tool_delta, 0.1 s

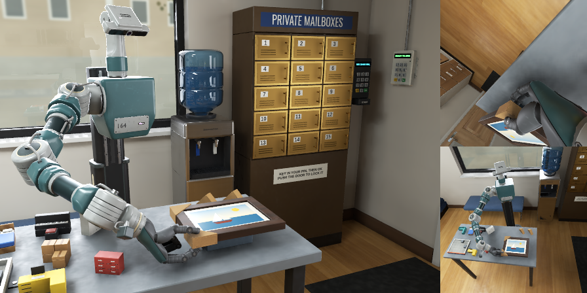R -61 421 820, 92 -1 38, 2 100 -4, 25, tips 15 25 125, 24 66 125, 6 65 126, -10 43 56, -22 42 50. Base. Camera 479, 0 23 97, 100 0 0

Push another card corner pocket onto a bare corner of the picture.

R500499498500500500503t500498500i500502500m500502500r500500500l500500500 B500500500
